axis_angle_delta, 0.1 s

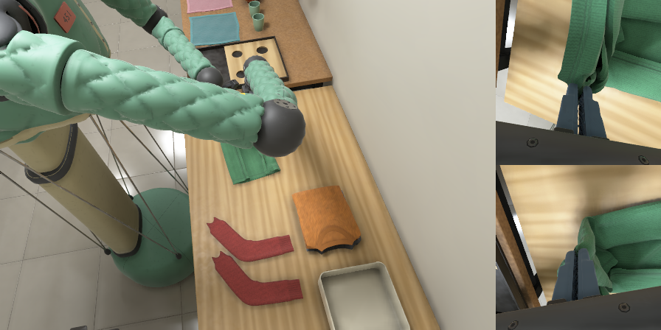R 591 124 118, -6 20 -98, 12 -97 -21, 2. L 447 105 115, 1 21 -98, 12 -97 -21, 4. Base. Camera 486 -799 1073, 3 56 -83, 99 -16 -6

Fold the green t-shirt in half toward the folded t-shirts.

right position: 0.4 -3.0 0.8; rotation: 1.00 0.06 0.00 2.5; gripper: 0.3
left position: 0.4 -3.0 0.9; rotation: 1.00 0.04 0.00 2.5; gripper: 0.4
base: 0.0 0.0 0.0
